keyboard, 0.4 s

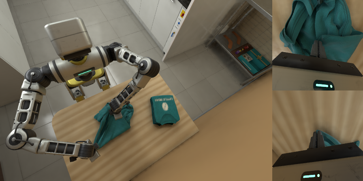R -147 910 -3, -1 100 1, -64 -1 77, 3. L -23 941 231, 1 100 0, 36 0 -93, 3. Base. Camera 1768, 11 91 41, 99 -12 0

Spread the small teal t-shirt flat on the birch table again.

R> z2 L> d4 r26 s7 e4 x3
